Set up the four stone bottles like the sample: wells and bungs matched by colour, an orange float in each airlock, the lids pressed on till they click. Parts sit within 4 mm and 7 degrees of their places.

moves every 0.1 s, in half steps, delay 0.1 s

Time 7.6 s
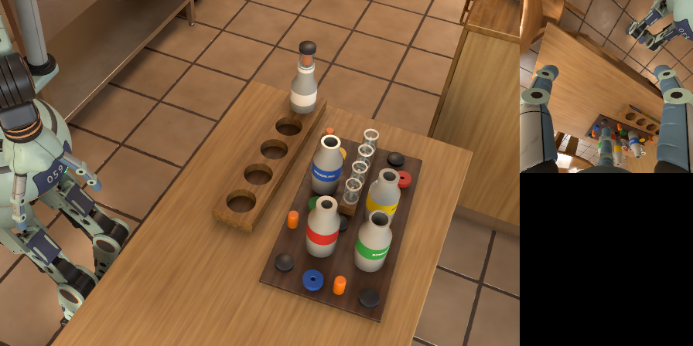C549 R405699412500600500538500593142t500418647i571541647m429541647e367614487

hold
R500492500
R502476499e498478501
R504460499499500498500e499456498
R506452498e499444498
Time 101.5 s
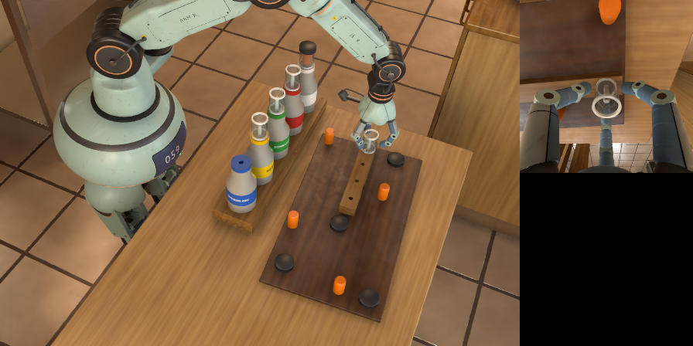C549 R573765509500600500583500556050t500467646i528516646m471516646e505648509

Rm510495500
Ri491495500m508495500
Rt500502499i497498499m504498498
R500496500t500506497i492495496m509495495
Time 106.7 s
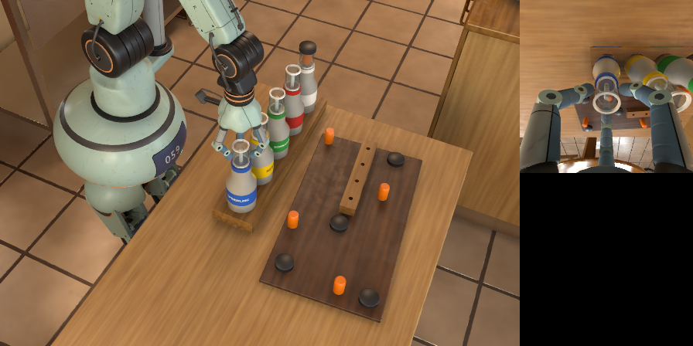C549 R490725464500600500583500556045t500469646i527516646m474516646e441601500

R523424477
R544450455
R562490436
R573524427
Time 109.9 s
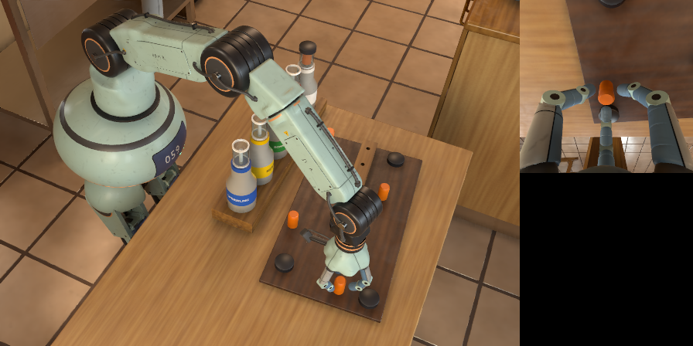C549 R545771408500600500583500556037t500473647i523514646m477513646e490659456

Rt500512500i490494500m510495500
Rt500505500i490494500m509495500
Ri498499499m502499499
Rt500505497i495497496m506497496
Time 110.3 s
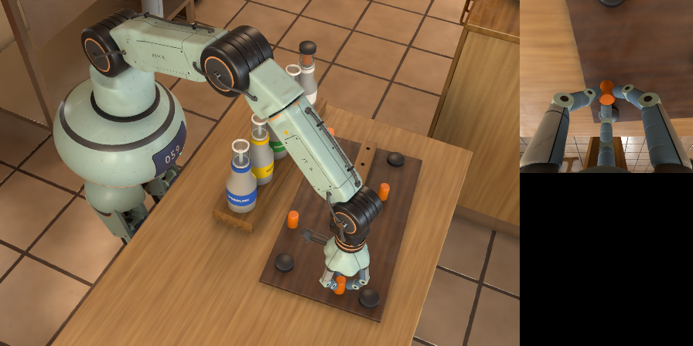C549 R545770408500600500583500556021t500482648i516509648m484509648e490659456

Rt500509495i491495494m510495494
Rt500510495i489494494m512494494
hold
hold
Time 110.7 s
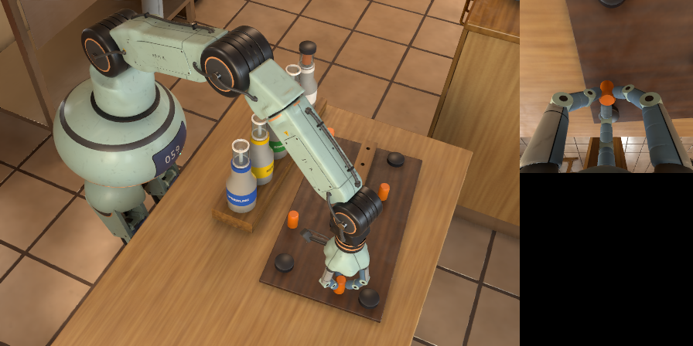C549 R545771408500600500583500556019t500484646i516509646m484509646e490659456

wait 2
R498496501
R493482505
R488462512
R475442528
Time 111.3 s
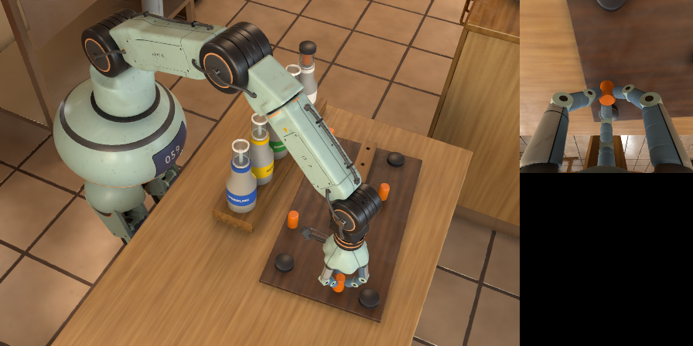C549 R544768409500600500583500556019t500484646i516509646m484509646e489658456

R462430543
R453424548
R450424550
R451424552
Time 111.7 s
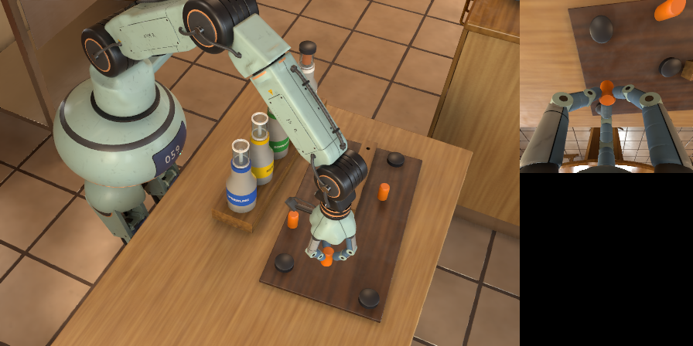C549 R536753418501600499583500556019t500484646i516509646m484509646e483640462

R451424554
R451426554
R449424555
R448428555
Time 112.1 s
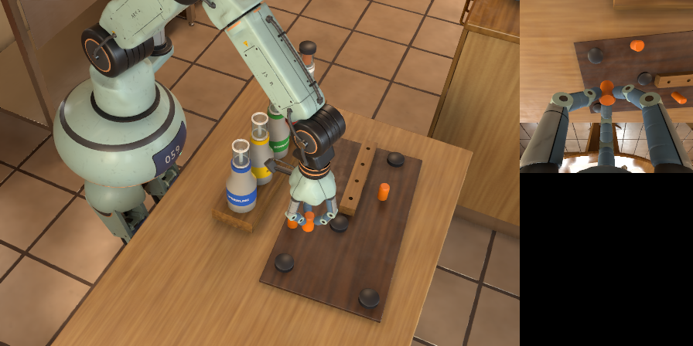C549 R525736429501600499583500556019t500484646i516509646m484509646e472623472

R448432555
R444432557
R443436560
R440440563
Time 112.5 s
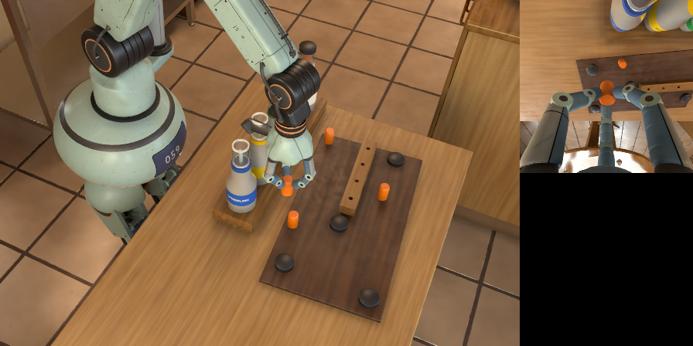C549 R513722441501600499583500556019t500484646i516509646m484509646e459610485

R437446566
R435456567
R437466566
R446480556
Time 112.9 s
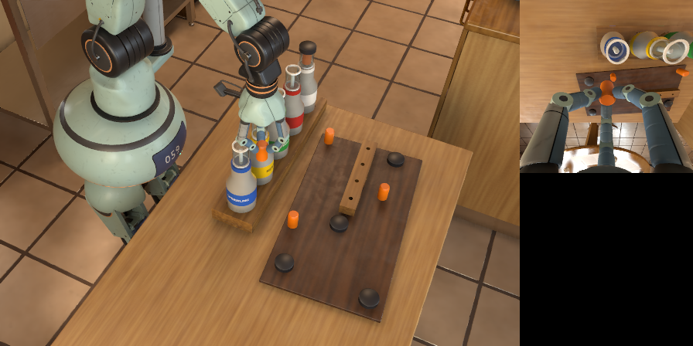C549 R500711456501600499583500556019t500484646i516509646m484509646e443601498

R459490542
R479496522
hold
hold
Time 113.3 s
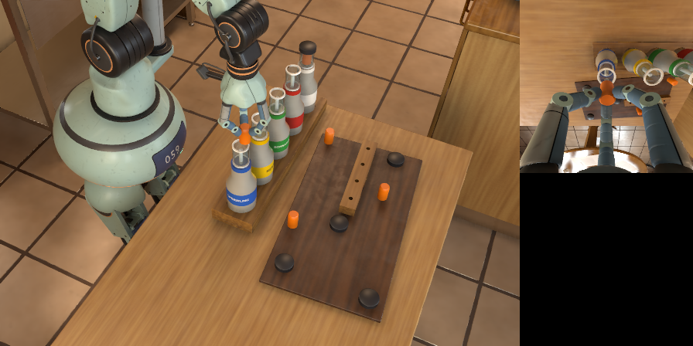C549 R492709463500600500583500556019t500484646i516509646m484509646e432599506

hold
R491512504
R483524507
R487524506
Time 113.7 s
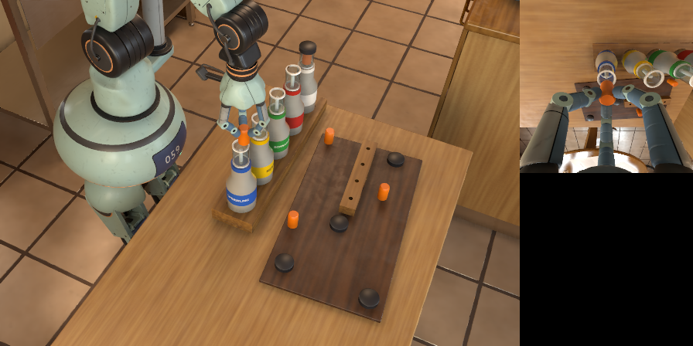C549 R491711464500600500583500556019t500484646i516509646m484509646e433599506

R496520502
R500524500
R500528500
R500526500
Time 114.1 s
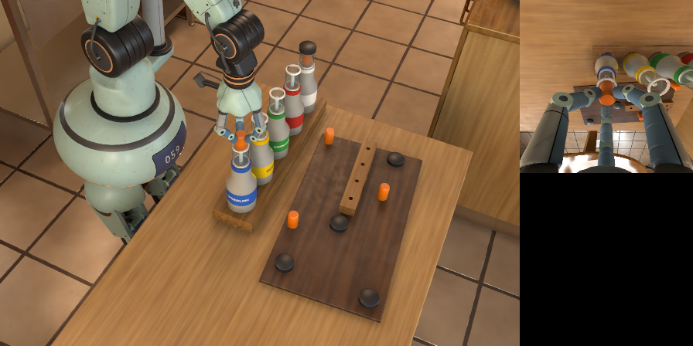C549 R490716464500600500583500556019t500484646i516509646m484509646e434599504

R500522500t500507497i489493494
R500514500
hold
hold
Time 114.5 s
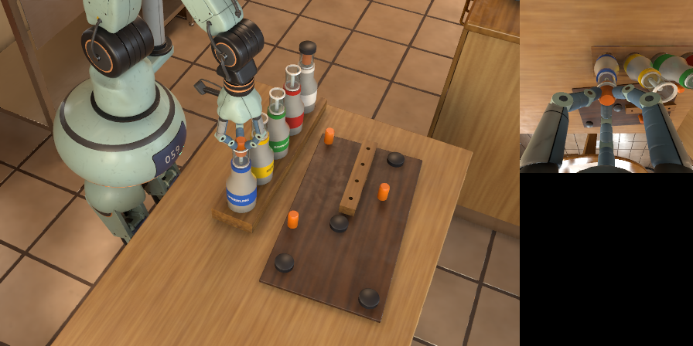C549 R490720464500600500583500556019t500483646i516509646m484509646e437600502

hold
Rt500504498i494497497m506497497
Rt500501500i499500500m501500500
Rt500498500i502501500m498501500
Rt500496500i504502500m496502500
Rt500490500i507504500m493504500
Rt500491500i507504500
Rt500494500i504502500
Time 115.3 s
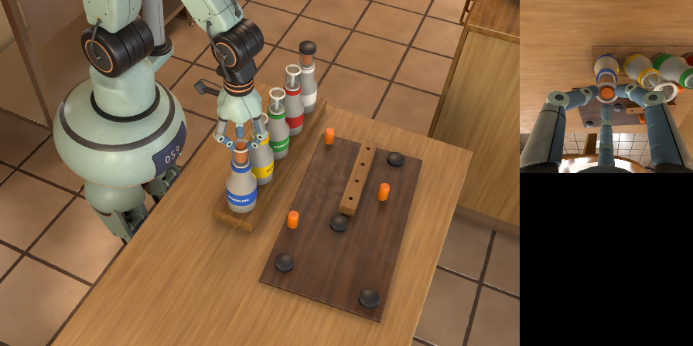C549 R490720464500600500583500556031t500476647i521512646m479512647e437600502

hold
hold
R500498500
R504488498
R509470496500502500500
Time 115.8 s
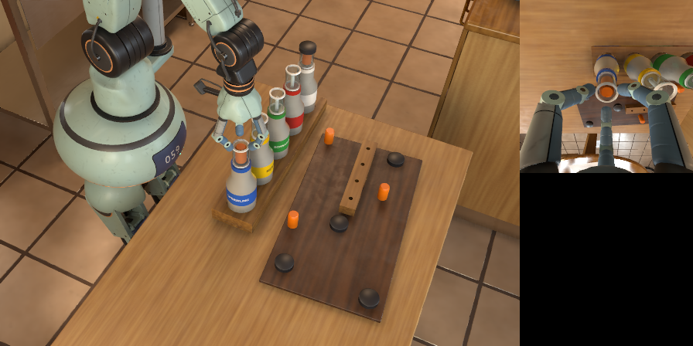C549 R490719464500600500583500556038t500473647i524513646m476514647e437600503

R528470490500504500500
R559488479500508500500
R581514470500512500500
R588536466500514500500
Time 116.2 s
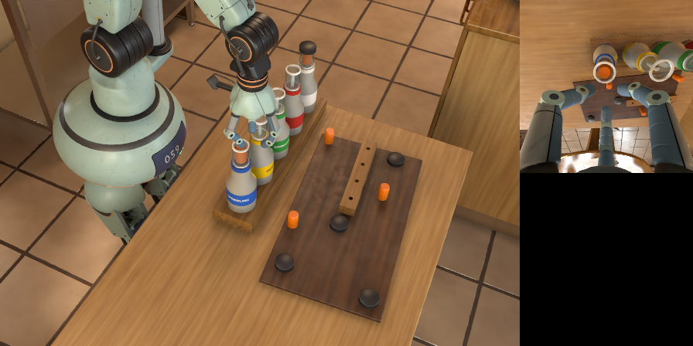C549 R499715461500600500585500552038t500473647i524513646m476514647e439600501

R581558470499514498500
R570578474499514498500
R553590481499514498500
R539600485499514498500
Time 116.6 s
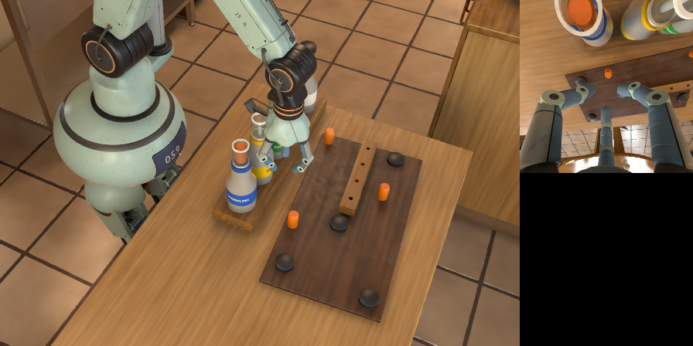C549 R516729455500600500590500543038t500473647i524513646m476514647e458608490

R526604489499512498500
R515606494499512498500
R507596497499510498500
R504578498500506500500
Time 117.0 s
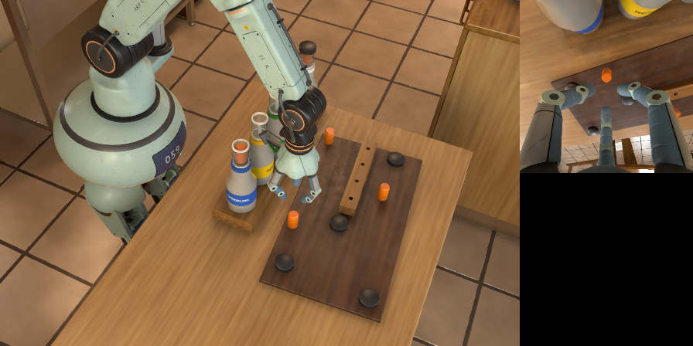C549 R521752453500600500594500535038t500473647i524513646m476514647e473619482

R502548499
R500520500
hold
hold
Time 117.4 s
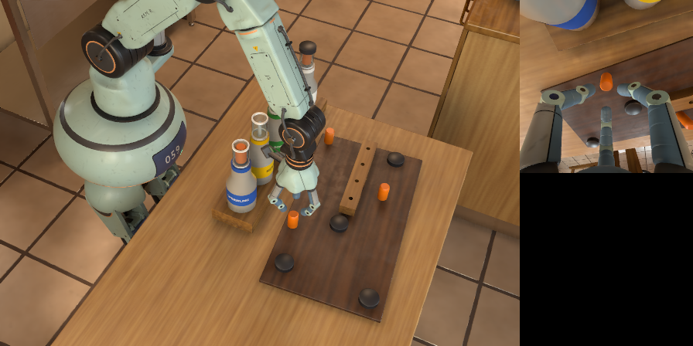C549 R521760452500600500594501533038t500473647i524513646m476514647e479625478

hold
R500520500
R500540500
R502548499
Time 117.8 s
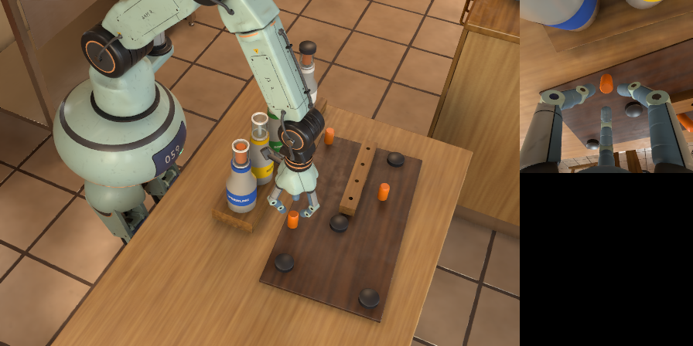C549 R521763453500600500594500533038t500473647i524513646m476514647e480626478

R500542500
R498526501
hold
hold
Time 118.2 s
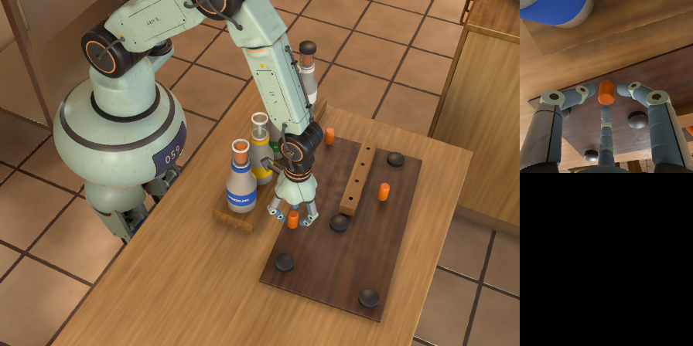C549 R521771453500600500594500533038t500473647i524513646m476514647e484632475

hold
Rt500512500i490495500m511494500
hold
Rt500512500i490494500m512493499
Ri495497500m506496499
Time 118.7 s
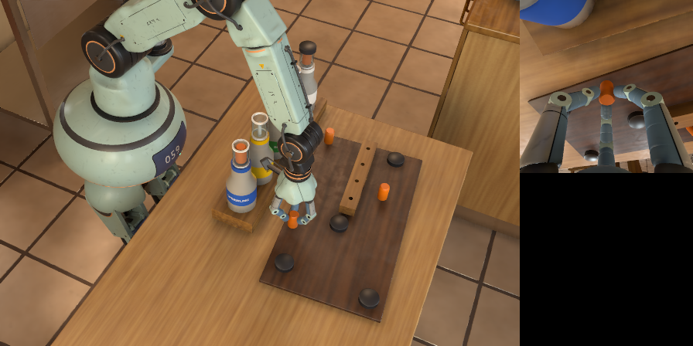C549 R521771453500600500594500533022t500482647i517510647m484510648e484632475

Rt500503498i496498498m505497497
R500498500t500506496i492495495m509495495
R500480500t500509495i488493493m513492493
R501456502m512493493
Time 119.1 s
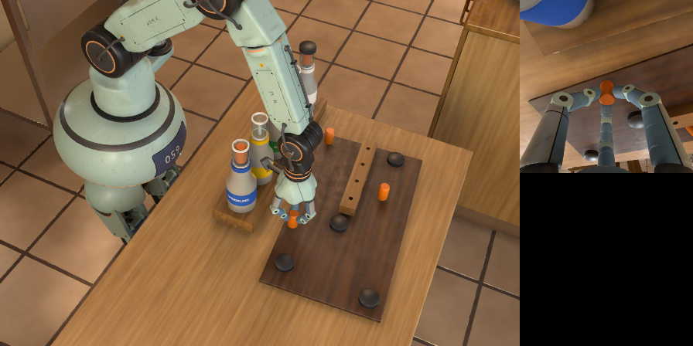C549 R521770453500600500594500533020t500483647i516509647m485509647e484632475

R496428506499496498500i489494494
R494410511500490500500
R490400517500488500500
R488398523500488500500
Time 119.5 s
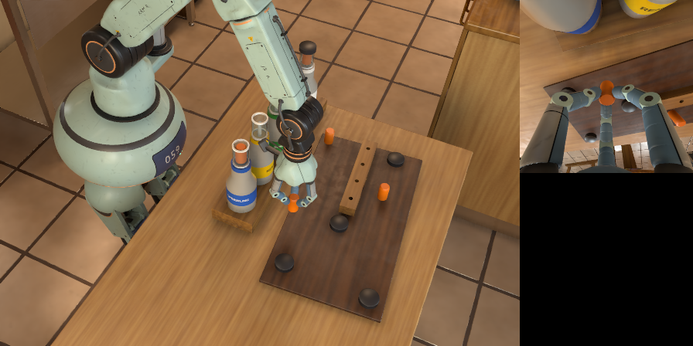C549 R520753454500600499593500538019t500483647i516509646m485509647e477622480

R487400525501488502500
R484402529501488502500
R481404532500490500500
R478406540502490499500
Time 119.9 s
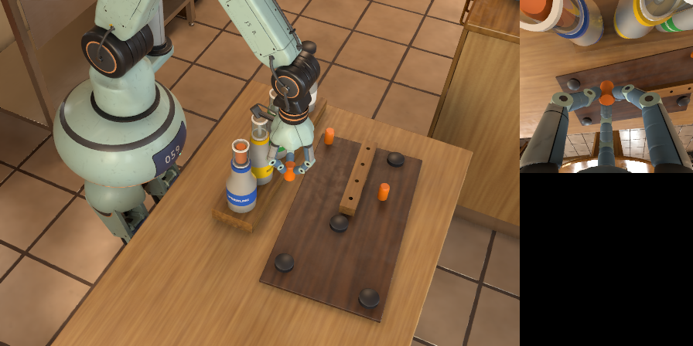C549 R517731460501600499589500546019t500483647i516509646m485509647e463610490

R473416549503488501500
R467424560501488502500
R461440571501490502500
R458456575501492502500
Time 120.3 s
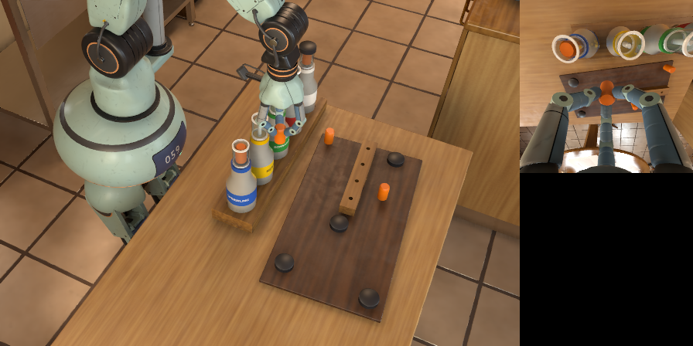C549 R510714472501600499585500553019t500483647i516509646m485509647e447602500

R463474566501494502500
R473490549
R485498526
hold
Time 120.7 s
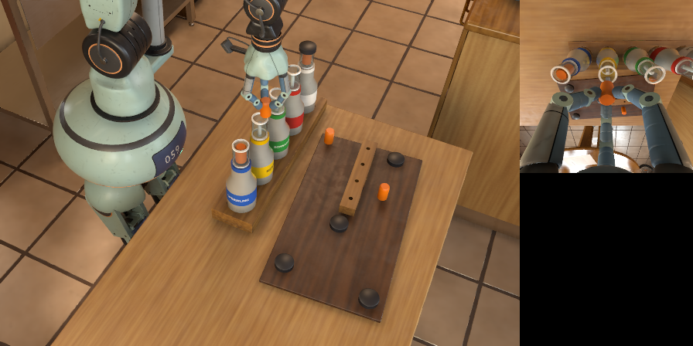C549 R503709484500600499583500556019t500483647i516509646m485509647e434599507

R501502502
hold
R498502501
R490510502
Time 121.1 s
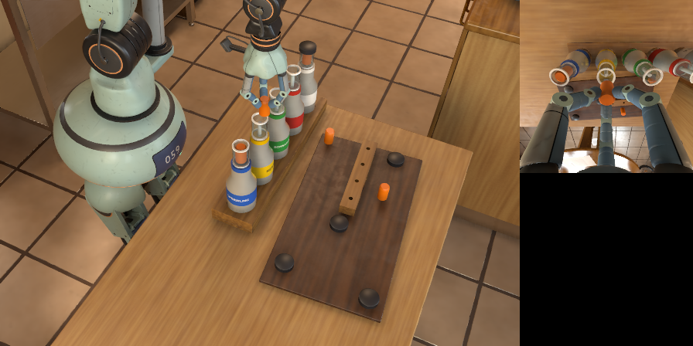C549 R503709485500600500583500556019t500483647i516509646m485509647e433599507

R483520505
R487520506
R496518502
R500524500
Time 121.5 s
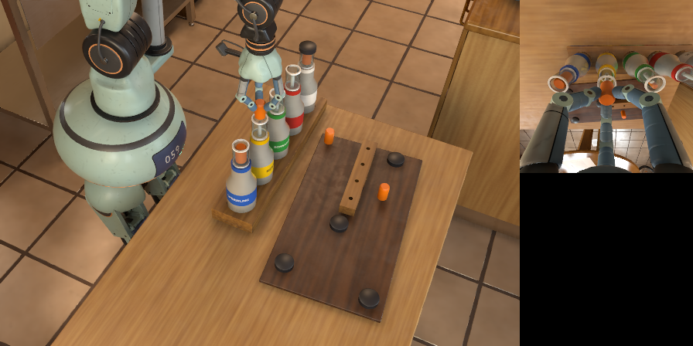C549 R500712486500600500583500556019t500483647i516509646m485509647e433599507

R500528500
R500528500
R500526500
R500516500
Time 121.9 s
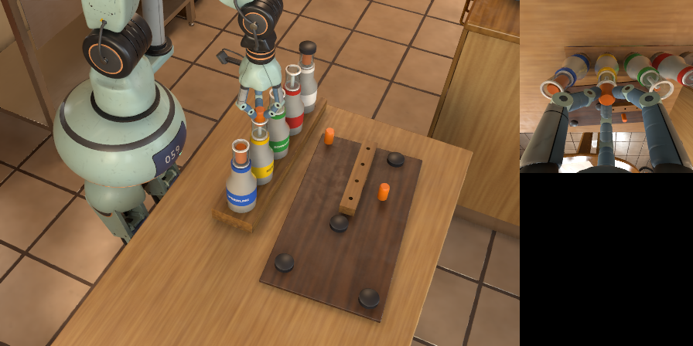C549 R500718486500600500583500556019t500483647i516509646m485509647e437599506

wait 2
Rt500507497i492495496m508495496
Rt500502499i497498499m503498499
R500500500t500499500i501501500m499501500
Rt500497500i503502500m497502500
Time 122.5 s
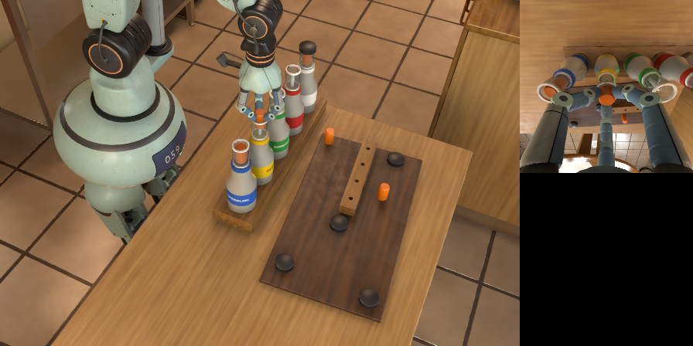C549 R501720486500600500583500556020t500483647i516509646m484509647e438599505

Rt500495500i504502500m496502500
Rt500490500i508505500m492505500
Rt500493500i505503500m494503500
hold
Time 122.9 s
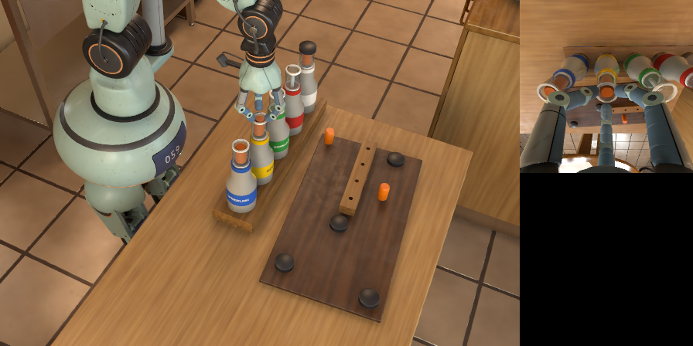C549 R500720486500600500583500556030t500477647i520512647m480511647e438599505

hold
hold
hold
hold
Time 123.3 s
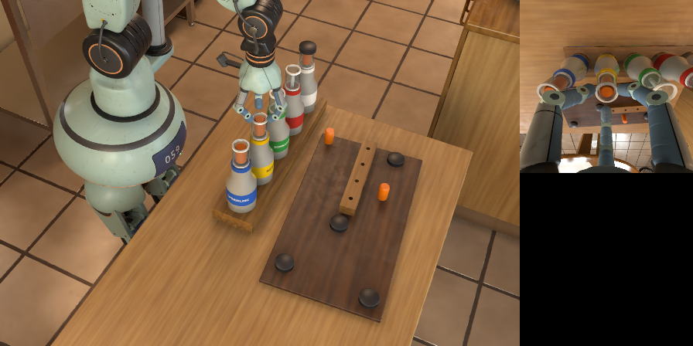C549 R500720486500600500583500556038t500473647i523514647m476513647e438599505

R502496499
R513484499
R527476497
R555490491
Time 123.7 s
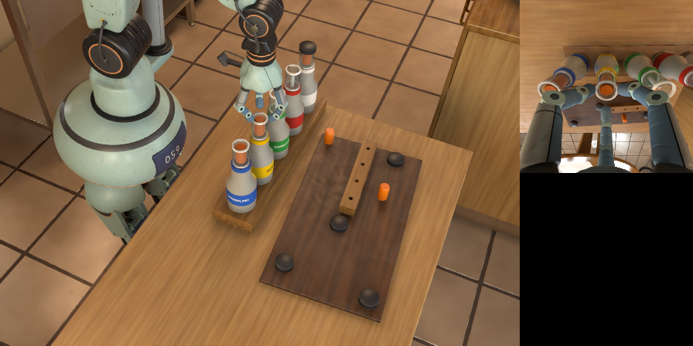C549 R502718486500600500583500556038t500473647i523514647m476513647e438599506

R584510488
R602528484
R605538485
R601542487
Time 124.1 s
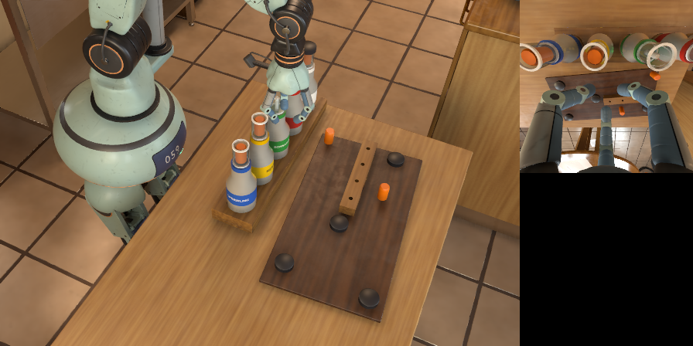C549 R518719483499600500583501556038t500473647i523514647m476513647e452603502

R600544485
R600548485
R602552484
R600552485
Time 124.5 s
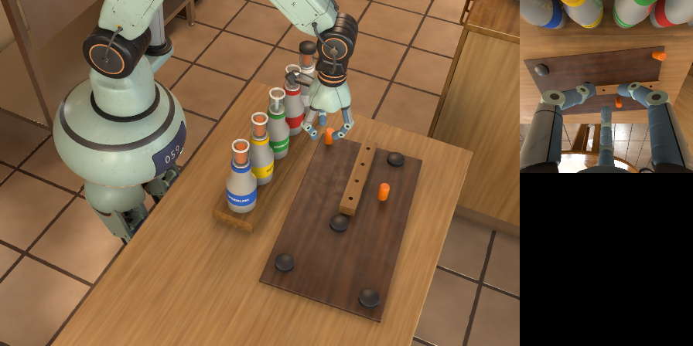C549 R540729480499600500583501556038t500473647i523514647m476513647e473614497

R598556486
R595558487
R594564486501498497500
R590572487
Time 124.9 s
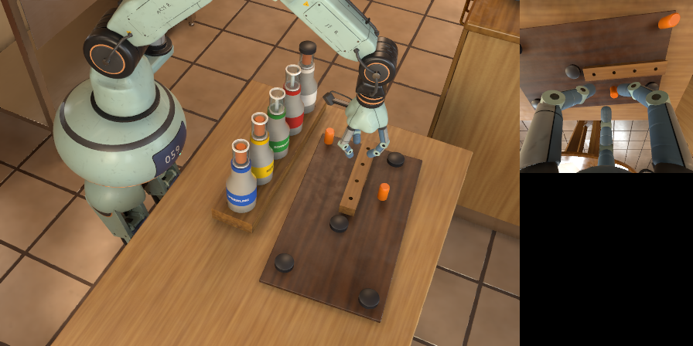C549 R561741477499600500583501556038t500473647i523514647m476513647e491630494

R578576488
R553568492
R529556496
R512534497
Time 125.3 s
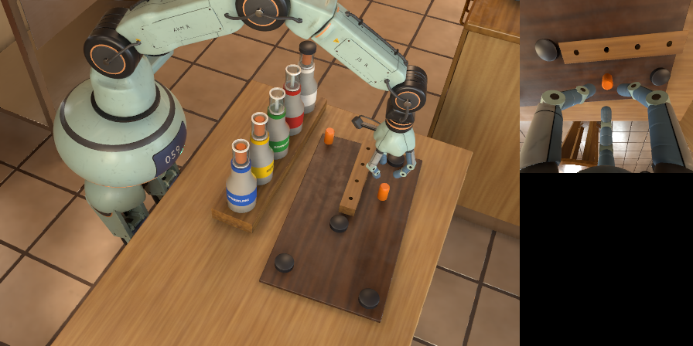C549 R577756474499600500583501556038t500473647i523514647m476513647e504650491

R504512498
hold
hold
R500520500
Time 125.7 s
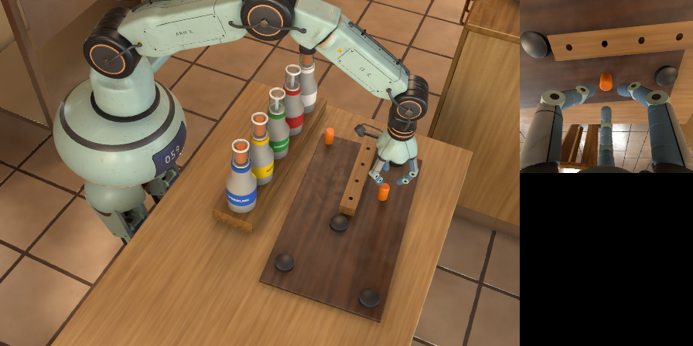C549 R579760474500600500583500556038t500473647i523514647m476513647e505654491

R500540500
R500548500
R500542500
R498528501
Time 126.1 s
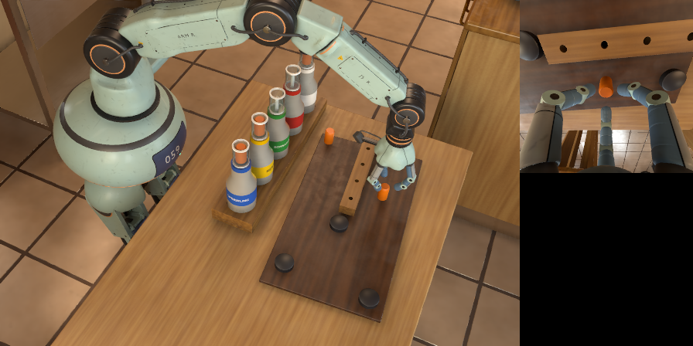C549 R579767474500600500583500556038t500473647i523514647m476513647e507658491

hold
hold
R500500500
Rt500506500i495497500m506497500
Rt500512500i490494500m511494500
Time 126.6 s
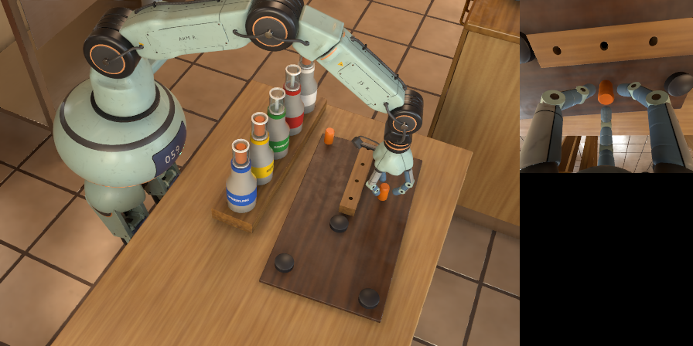C549 R579771474500600500583500556038t500473647i523514647m476513647e508660491

Rt500512500i490494500m511494500
Rt500506500m505497499
Rt500502498i496498497m505497497
Rt500505496i492495495m509495494
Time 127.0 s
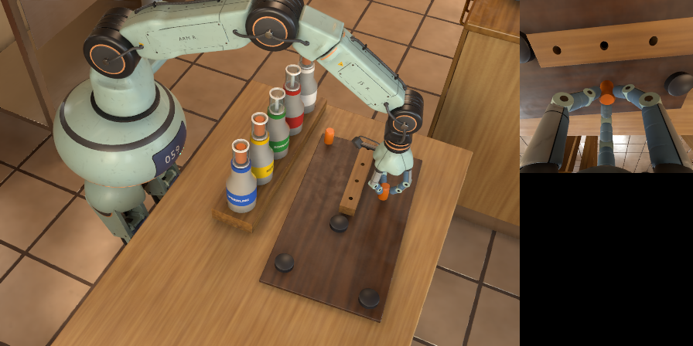C549 R579770474500600500583500556021t500482648i517510648m484510648e508660491

Rt500508495i489494493m512493493
Rm511494494
Ri490496495m510494495
hold
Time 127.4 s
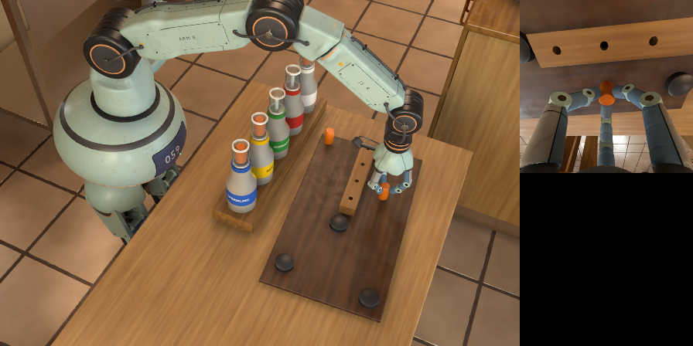C549 R579771474500600500583500556019t500483646i516509646m485509646e508660491

R498496501
R491478504
R482458508
R462434518
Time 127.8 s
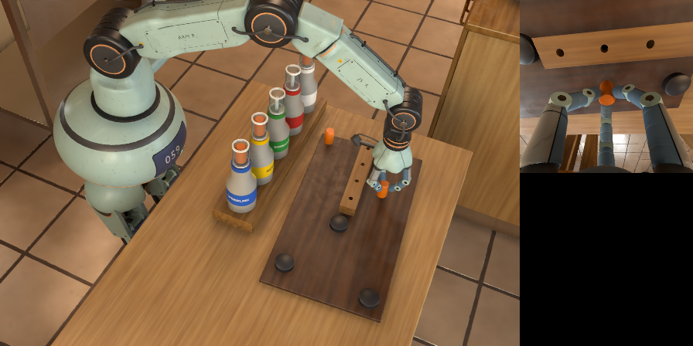C549 R577768475500600500583500556020t500483646i516509646m485509646e507658491

R444420526
R435412532
R432412534
R432414534
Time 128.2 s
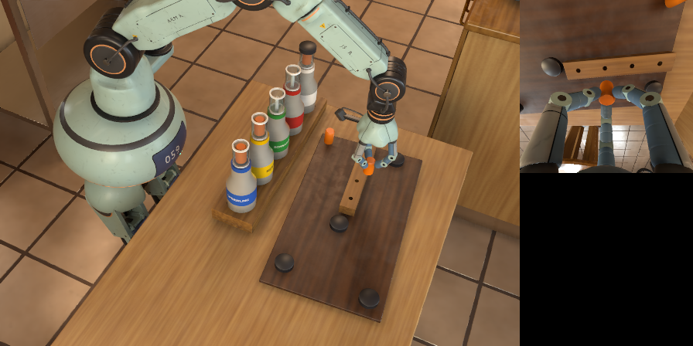C549 R566751481501600500583499556020t500483646i516509646m485509646e498639494

R432416534
R430418535
R428418535
R426422536
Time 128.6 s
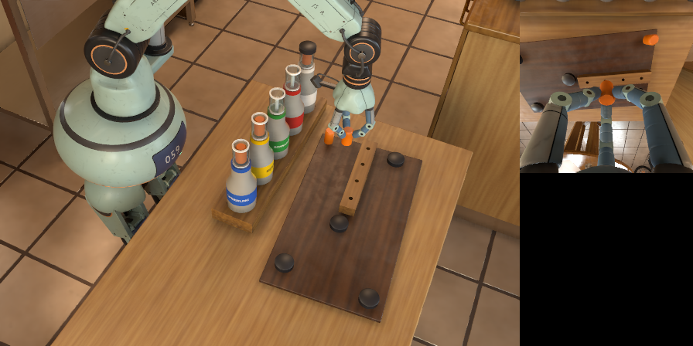C549 R551732488501600500583499556020t500483646i516509646m485509646e482621499

R423426538
R419430539
R416436543
R412448544
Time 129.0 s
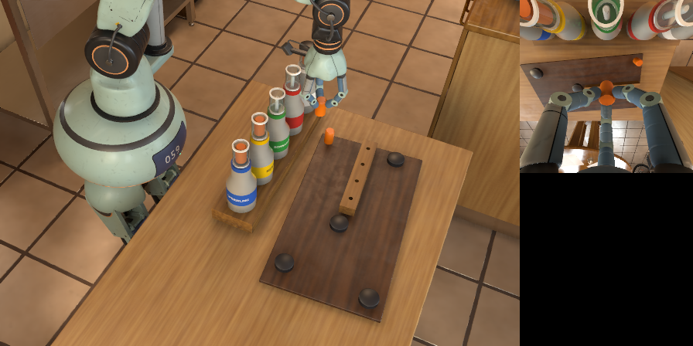C549 R534717496501600500583499556020t500483646i516509646m485509646e463608504

R410458543
R423474538
R441486530
R470496515
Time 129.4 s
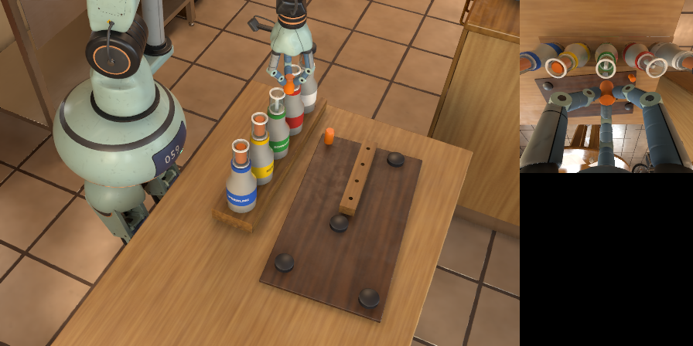C549 R516709505501600500583499556019t500483646i516509646m485509646e443600508

Ri490495495m509493495
hold
hold
R491512504
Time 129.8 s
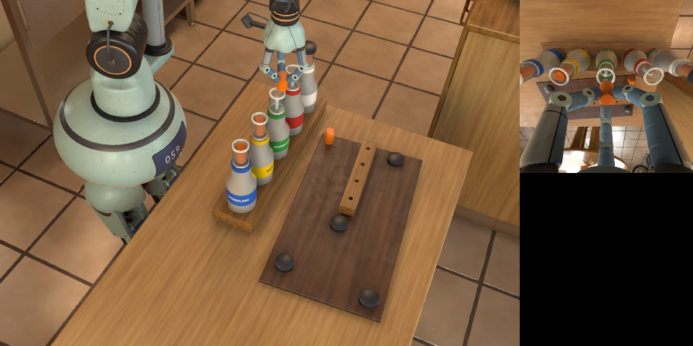C549 R514709506500600500583500556019t500483646i516509646m484508646e440600508

R483524505
R488522503
R496520502
R500524500
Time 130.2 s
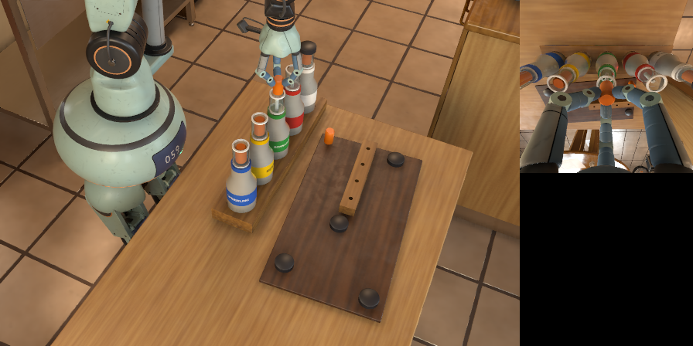C549 R511713507500600500583500556019t500483646i516509646m484508646e440600508

R500528500
R500526500
R500522500
hold
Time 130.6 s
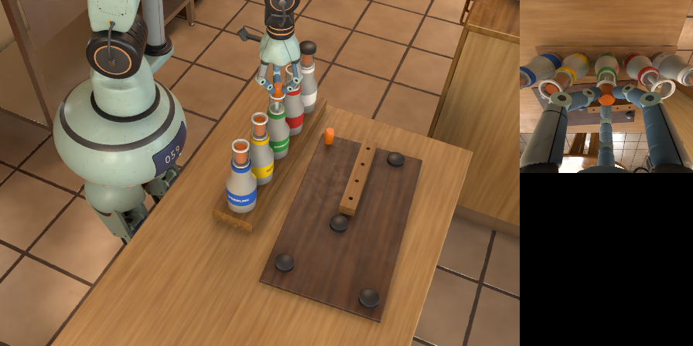C549 R511719507500600500583500556019t500483646i516509646m484508646e444600508

R500504500499500498500
hold
hold
Rt500506498i492496497m507496497
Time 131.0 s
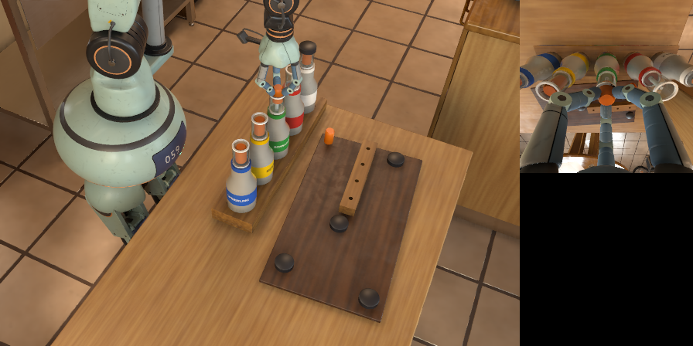C549 R511720507501600500583499556019t500483646i516509646m484508646e444601508

Rt500502499i497499499m502498499
Rt500499500i501501500m499500500
Rt500497500i503502500m497501500
Rt500495500i504502500m496502500
Rt500492500i507504500m493505500
